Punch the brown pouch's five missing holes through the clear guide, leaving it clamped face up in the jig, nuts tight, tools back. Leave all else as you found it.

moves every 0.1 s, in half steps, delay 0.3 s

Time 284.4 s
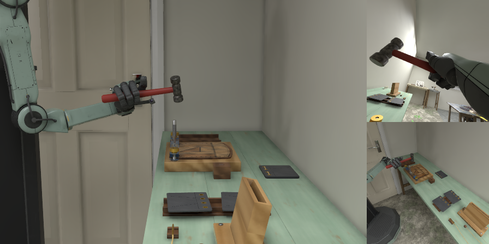C510 R463551611536537414483412455000t567619593i529547582m507548571r484552578e372563625

R495490510498498494500i500500496m500502497
R498494506i500500496m500502497
Rm500502497r500500497
R500498500t503499500i500501496
R500498500502500496500t506498501
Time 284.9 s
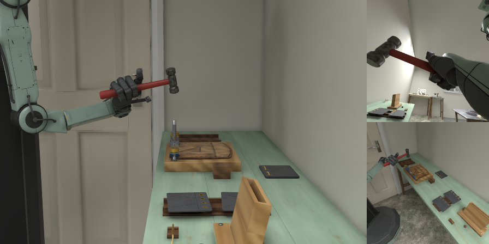C510 R462547617542526413478410462000t567619593i529544577m506547568r484551576e372563626

R498498500t509497502r500500497
Rt510496502
R498498500504500496500
R500498500500500494500
R500496498484504493500r500501497
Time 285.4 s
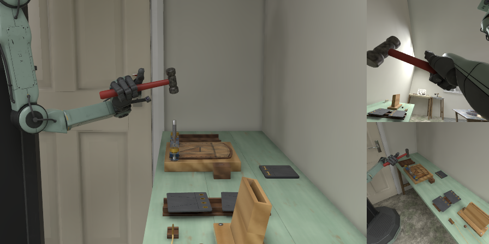C510 R462547618543526413477410462000t575617595i528543575m506546567r484550574e372563626

R498496498470508492500
R496496498464510492500
R498518494466506498500
R517602483478488531500r500500497
R538684474490474565500
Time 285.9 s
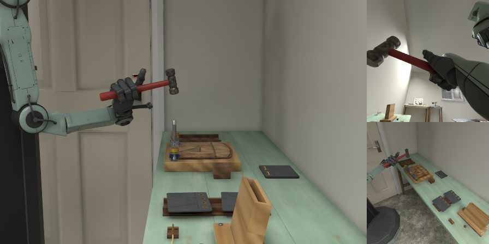C510 R461545617540510409473406478000t580614595i528543574m506546566r484550574e372563626

R517602485500486536500
R480428507506512474500i500500496r500503495
R475340520506526446500
R485380517505518460500
R494478502500504494500
